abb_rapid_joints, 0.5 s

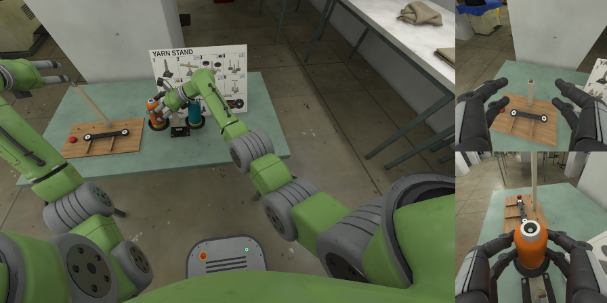R joints -21 38 35 25 75 -83 49, 661 222 147, 13 84 -53, 99 -16 -1, 37, tips 19 -27 146, 18 27 146, -18 29 146, -18 -29 146. L joints 34 7 75 63 53 -106 111, 623 468 348, 83 17 -53, 20 -98 0, 76, tips 19 46 146, 18 -46 146, -18 -46 147, -18 46 147. Torso joints 590. Base. Camera 103 -6 662, 53 -7 -85, -12 -99 0
T_ROB_R: MoveAbsJ [-20.9,38.4,35.4,24.9,75.4,-83.1,49.1], vmax, fine, tool0;
T_ROB_R: g_MoveTo 37.4;
T_ROB_R: Set_thumb [18.6,-26.7,145.9];
T_ROB_R: Set_index [18.4,26.7,146.1];
T_ROB_R: Set_middle [-18.4,29.1,146.3];
T_ROB_R: Set_ring [-18.4,-28.9,146.3];
T_ROB_L: MoveAbsJ [34.3,6.6,74.6,62.6,52.7,-106.4,110.7], vmax, fine, tool0;
T_ROB_L: g_MoveTo 76.2;
T_ROB_L: Set_thumb [18.9,46.3,146.3];
T_ROB_L: Set_index [18.4,-45.9,146.3];
T_ROB_L: Set_middle [-18.4,-45.8,146.6];
T_ROB_L: Set_ring [-18.4,45.6,146.6];
Set_torso [589.7];
Set_base [0.0,0.0,0.0];

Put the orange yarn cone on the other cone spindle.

T_ROB_R: MoveAbsJ [-22.4,41.1,34.3,23.0,71.0,-83.4,50.8], vmax, fine, tool0;
T_ROB_R: g_MoveTo 22.1;
T_ROB_R: Set_thumb [18.5,-14.6,142.1];
T_ROB_R: Set_index [18.4,7.7,140.1];
T_ROB_R: Set_middle [-18.4,8.2,140.3];
T_ROB_R: Set_ring [-18.4,-7.9,139.5];
T_ROB_L: g_MoveTo 76.3;
T_ROB_L: Set_thumb [18.8,46.4,146.3];
T_ROB_L: Set_index [18.4,-46.2,146.3];
T_ROB_L: Set_middle [-18.4,-46.1,146.6];
T_ROB_L: Set_ring [-18.4,45.1,146.6];
